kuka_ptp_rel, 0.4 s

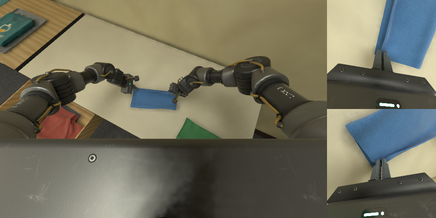R joints 62 9 -117 60 -27 -13 -27, 572 -64 205, 28 27 -92, 19 92 33, 4. L joints 53 21 -88 49 -38 -6 11, 609 187 205, 24 -31 -92, -96 9 -28, 4. Torso joints 945. Base. Head 0 66. Camera 110 0 996, 41 0 -91, 0 -100 0

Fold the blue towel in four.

R: PTP_REL {A1 -1.36, A2 -4.05, A3 -0.30, A4 -11.76, A5 -1.66, A6 9.49, A7 -2.48}
R: GRIP(7.0)
L: PTP_REL {A1 1.93, A2 -10.93, A3 -4.97, A4 -23.35, A5 -2.30, A6 12.54, A7 -3.72}
L: GRIP(6.1)
